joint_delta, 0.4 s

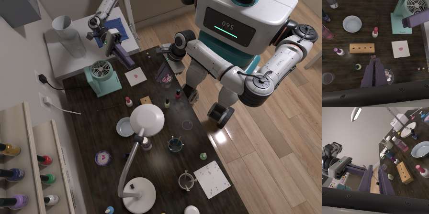R joints 70 87 -88 92 -9 69 -43, 425 -292 236, 21 95 -22, 41 -28 -86, 18. L joints 97 -3 -91 101 -105 75 84, 381 -163 188, 30 -29 -91, -42 -90 15, 4. Torso joints 325. Base. Camera 755 174 994, -30 -27 -91, -61 79 -4

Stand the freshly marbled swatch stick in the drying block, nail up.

R500500500500500500499500 L452433362440273434535496 B500500500
